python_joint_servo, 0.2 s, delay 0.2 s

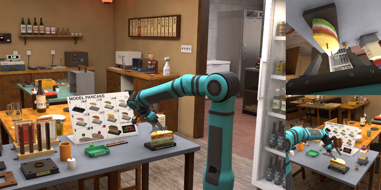R joints -18 -5 116 -40 83 113, 571 14 120, 6 -65 -75, 100 9 1, 76. Base. Camera -963 861 645, 88 -43 -19, -44 -90 1
arm.servo_j([-0.312, -0.095, 2.016, -0.705, 1.443, 1.974])
arm.gripper.move(0.076)
base.move(0.000, 0.000, 0.000)

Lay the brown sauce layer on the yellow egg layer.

arm.servo_j([-0.431, 0.028, 1.851, -0.663, 1.533, 2.023])
